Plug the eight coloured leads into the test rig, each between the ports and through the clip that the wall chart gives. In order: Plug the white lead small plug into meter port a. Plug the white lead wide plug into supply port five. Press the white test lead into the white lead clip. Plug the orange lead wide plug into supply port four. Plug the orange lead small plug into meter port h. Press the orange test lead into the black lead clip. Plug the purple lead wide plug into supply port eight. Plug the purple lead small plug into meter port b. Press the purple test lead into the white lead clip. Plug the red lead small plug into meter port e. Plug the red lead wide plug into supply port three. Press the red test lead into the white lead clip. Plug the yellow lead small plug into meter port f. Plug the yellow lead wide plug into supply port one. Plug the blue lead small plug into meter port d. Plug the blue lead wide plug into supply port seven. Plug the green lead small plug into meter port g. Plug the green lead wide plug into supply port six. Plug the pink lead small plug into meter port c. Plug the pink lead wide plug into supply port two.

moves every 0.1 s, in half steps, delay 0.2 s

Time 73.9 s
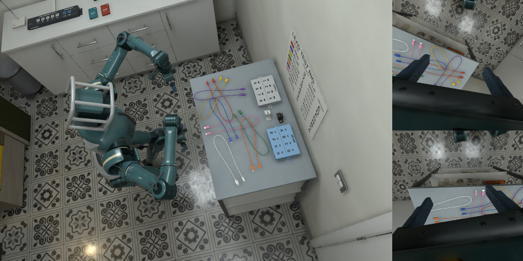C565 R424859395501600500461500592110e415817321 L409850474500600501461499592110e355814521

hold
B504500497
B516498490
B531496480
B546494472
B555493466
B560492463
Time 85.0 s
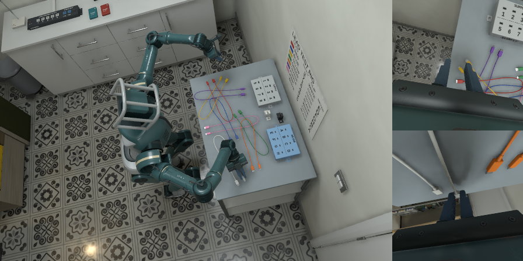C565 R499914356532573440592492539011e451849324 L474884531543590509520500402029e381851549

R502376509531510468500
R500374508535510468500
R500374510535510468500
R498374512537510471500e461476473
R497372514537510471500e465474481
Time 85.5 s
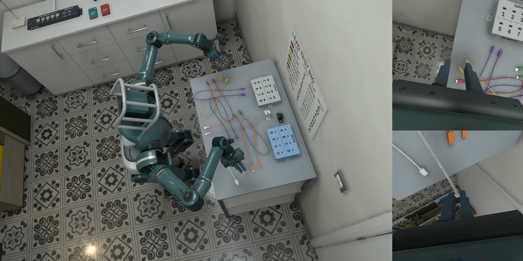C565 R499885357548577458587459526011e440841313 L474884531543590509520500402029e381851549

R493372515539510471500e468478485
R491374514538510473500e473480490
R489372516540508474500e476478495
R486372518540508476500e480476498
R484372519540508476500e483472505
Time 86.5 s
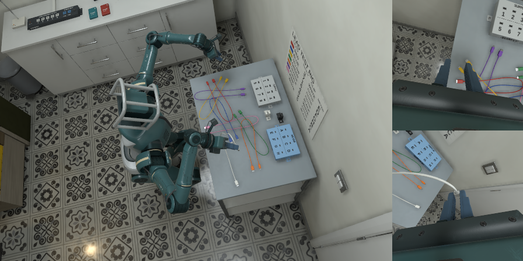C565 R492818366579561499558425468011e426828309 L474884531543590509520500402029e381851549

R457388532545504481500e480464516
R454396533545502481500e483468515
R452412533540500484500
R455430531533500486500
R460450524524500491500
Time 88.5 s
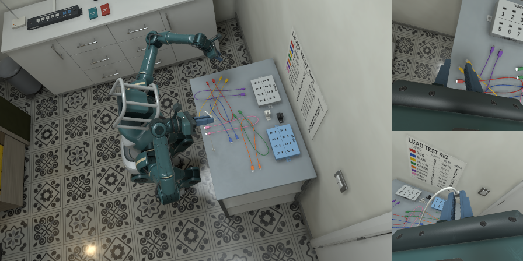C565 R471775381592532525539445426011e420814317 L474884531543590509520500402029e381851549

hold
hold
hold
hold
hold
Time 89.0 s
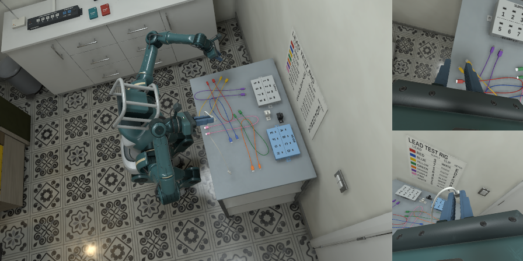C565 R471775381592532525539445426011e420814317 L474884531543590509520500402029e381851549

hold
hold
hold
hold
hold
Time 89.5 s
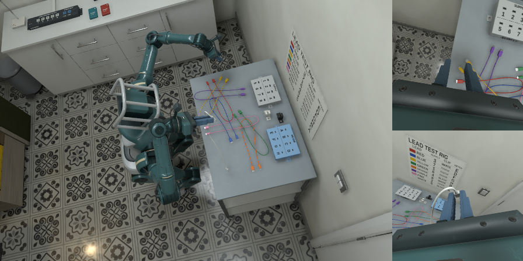C565 R471775381592532525539445426011e420814317 L474884531543590509520500402029e381851549

hold
hold
hold
hold
hold
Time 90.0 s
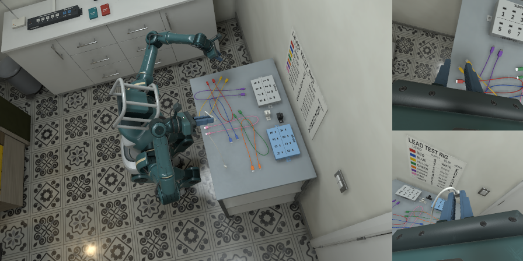C565 R471775381592532525539445426011e420814317 L474884531543590509520500402029e381851549

hold
hold
hold
hold
hold
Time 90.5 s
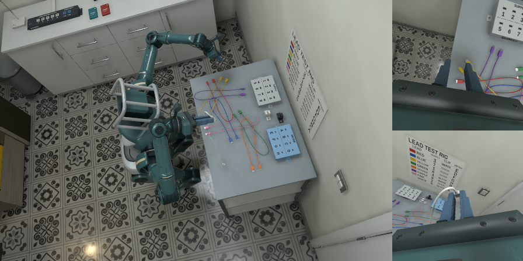C565 R471775381592532525539445426011e420814317 L474884531543590509520500402029e381851549

hold
hold
hold
hold
hold
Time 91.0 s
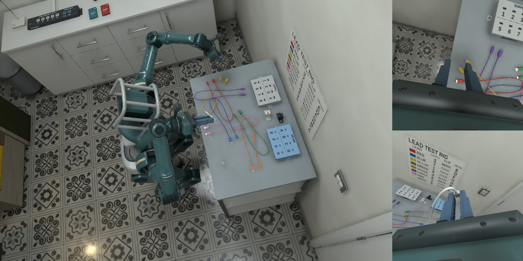C565 R471775381592532525539445426011e420814317 L474884531543590509520500402029e381851549

hold
hold
hold
hold
hold
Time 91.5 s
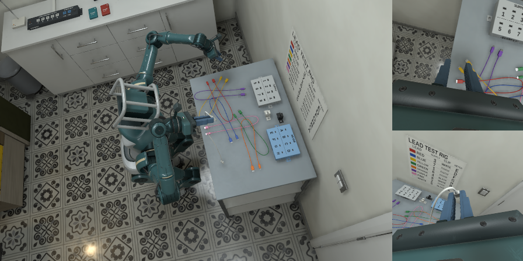C565 R471775381592532525539445426011e420814317 L474884531543590509520500402029e381851549

hold
hold
hold
hold
hold
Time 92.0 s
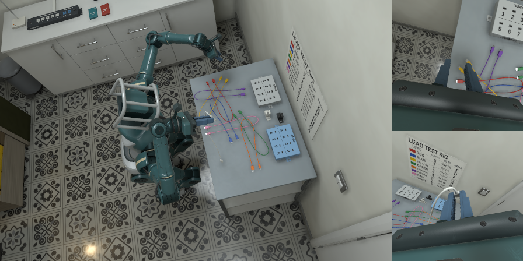C565 R471775381592532525539445426011e420814317 L474884531543590509520500402029e381851549

hold
hold
hold
hold
hold
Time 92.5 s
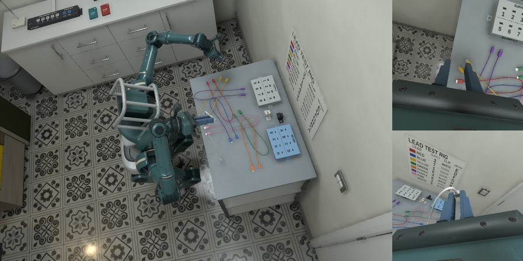C565 R471775381592532525539445426011e420814317 L474884531543590509520500402029e381851549

hold
hold
R500508500502500500500
R502516500504502503500
R507524504505502505500
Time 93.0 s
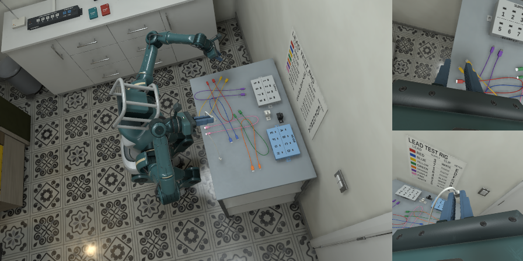C565 R471775381592532525539445426011e420814317 L474884531543590509520500402029e381851549

R516532510505502507500
R531536517506504509500
R549536522508506510500
R569534533510506510500
R586532540510506510500e532498531
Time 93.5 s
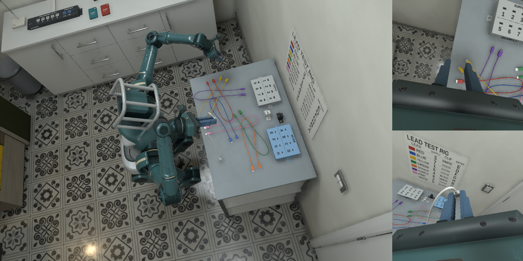C565 R475782382591535524540450423011e422816316 L474884531543590509520500402029e381851549

R597532546510506510500e535496540
R598536549510506510500
R598550549510506510500
R595566546509506508500
R581584541509506508500
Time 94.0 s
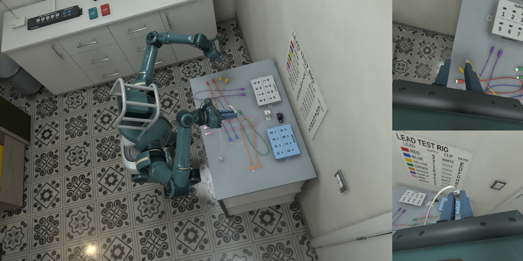C565 R497791393588542522540462417011e431816325 L474884531543590509520500402029e381851549

R568598538511506508500
R550612537510506510500
R535620538508506510500e528532504
R519624539508506510500
R508624540510508510500
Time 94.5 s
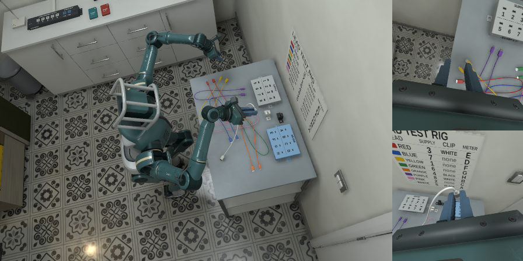C565 R517813404585547521537472412011e442823331 L474884531543590509520500402029e381851549

R500626541510508512500
R493628542508508512500
R490628537508506510500e523532515
R492628531508508510500
R499628522508508510500
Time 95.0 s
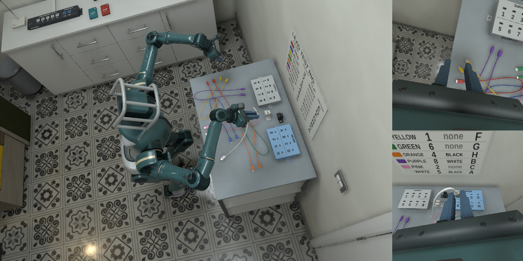C565 R519846414582554519533482407011e449832334 L474884531543590509520500402029e381851549

R509628516508508512500
R529622510508508510500e525552515
R550612506508508510500e524550521
R574596505508508510500e525550530
R593580505508508510500e524546542
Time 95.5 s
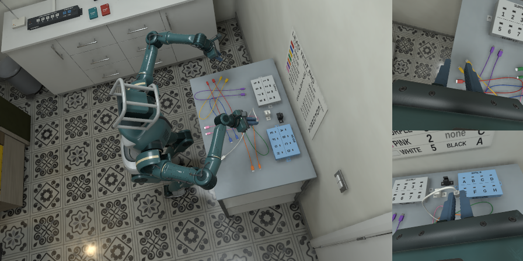C565 R521879420579559518528492404011e456844338 L474884531543590509520500402029e381851549

R607562506507508507500
R611548505505506505500
R601540505
R585536505
R560534506
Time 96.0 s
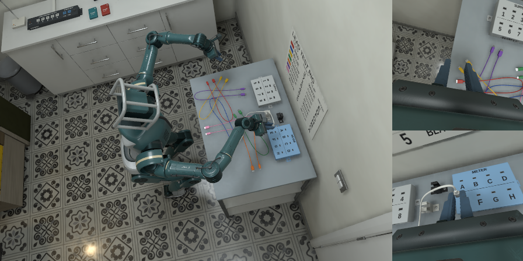C565 R545899421575565516521500402011e462856350 L474884531543590509520500402029e381851549

R538532504500502498500
R520526502
R510518502
hold
hold
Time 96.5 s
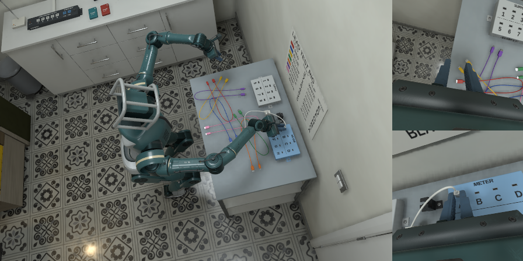C565 R559908422575565515520500402011e464864362 L474884531543590509520500402029e381851549

hold
hold
R502498498
R504498499
R504502499
R502508500
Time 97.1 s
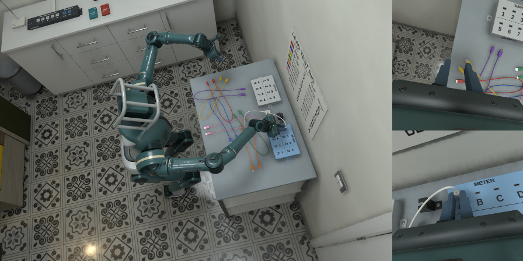C565 R560909422575564515520500402011e464865362 L474884531543590509520500402029e381851549

R502512500
R502514502
R500516500
R500522500
R500528498
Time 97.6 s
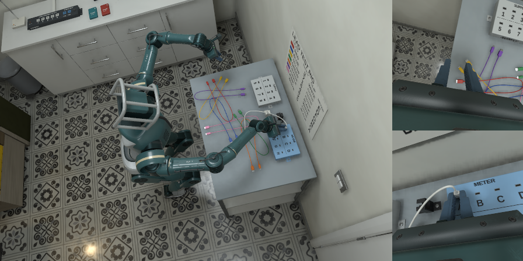C565 R560911422575564515520500402011e464866363 L474884531543590509520500402029e381851549

R500534498
R500534500
R500526500 L504502501
R500518500
R500512500
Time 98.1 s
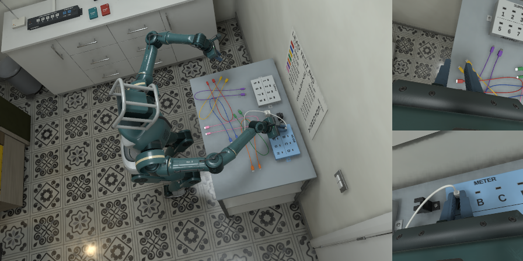C565 R560913422576563516520500402011e464867363 L474884531543590509520500402029e381851549

R500502500
R500496500
R500494500
hold
hold
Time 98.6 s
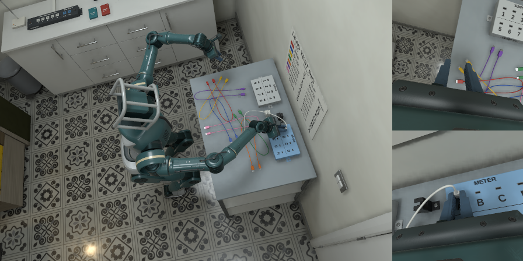C565 R560912422575564515520500402011e464867363 L474884531543590509520500402029e381851549

R498494500500500498510
R498494500500500498509
R500500500
hold
R500504500
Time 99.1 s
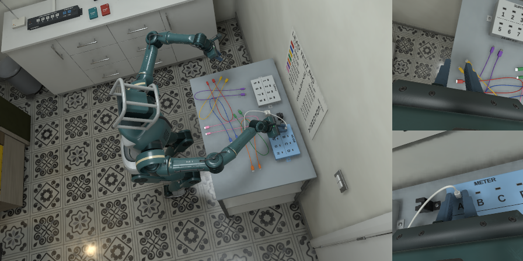C565 R560911422575564515520500402020e464866363 L474884531543590509520500402029e381851549

hold
R496498499
R490492498
R480478496
R469466494
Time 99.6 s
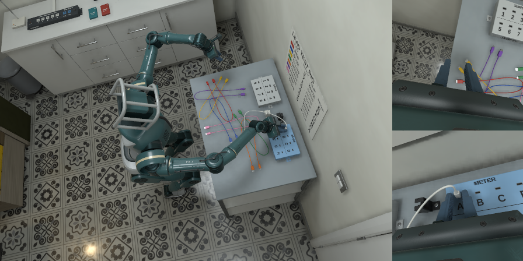C565 R560912422575564515520500402020e464866363 L474884531543590509520500402029e381851549

R459450492e494458458
R449438489
R443436488
R443442488
R451458490
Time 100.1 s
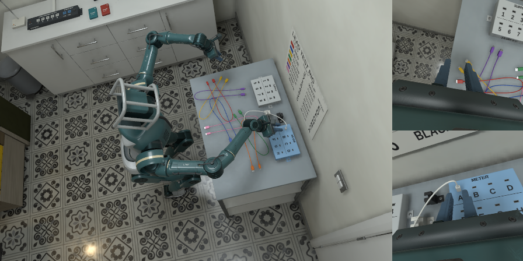C565 R551901421576564515520500402020e463858353 L474884531543590509520500402029e381851549

R463476492
R476490495
R488498498500500502500
hold
hold
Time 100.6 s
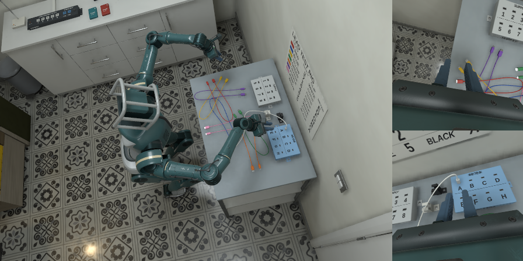C565 R540892418576564515520500402020e461852345 L474884531543590509520500402029e381851549

hold
R500500500 B499498500
B500491500
B500482500
B501475499
B500472499
